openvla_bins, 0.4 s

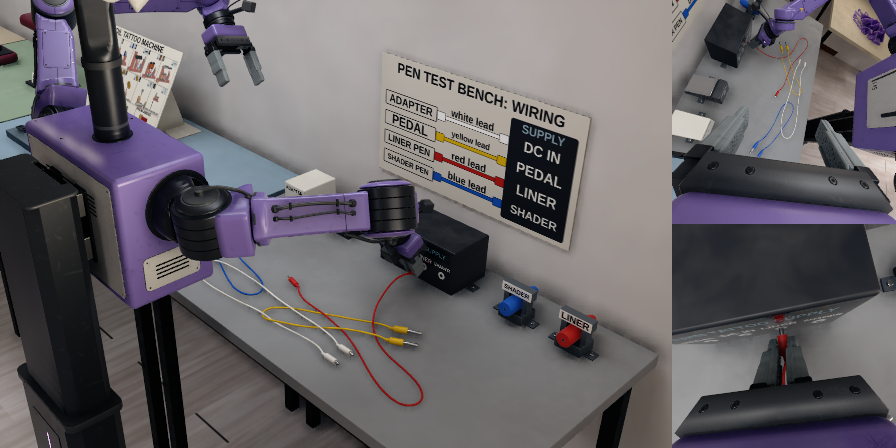R 172 95 1809, 36 59 72, 67 37 -64, 13. L -211 -322 1821, 36 92 -13, -65 15 -74, 94. Base. Camera 1023, 0 -87 -49

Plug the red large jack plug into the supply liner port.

133 125 132 128 128 128 1 128 128 128 128 128 128 255 128 128 128
